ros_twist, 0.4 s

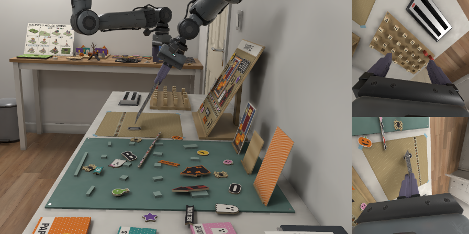R 219 -96 979, -41 23 -88, -77 44 47, 0. L 430 259 993, 0 0 -100, 0 100 0, 94. Base. Camera -387 -1173 1214, 52 81 -29, 85 -53 4

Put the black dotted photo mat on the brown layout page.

right_twist: {linear: {x: 0.039, y: 0.143, z: -0.062}, angular: {x: 0.07, y: 0.13, z: 0.00}}
right_gripper: {position: 0.000}
left_twist: {linear: {x: 0.000, y: 0.000, z: 0.000}, angular: {x: 0.00, y: 0.00, z: 0.00}}
left_gripper: {position: 0.094}
cmd_vel: {linear: {x: 0.000, y: 0.000}, angular: {z: 0.000}}
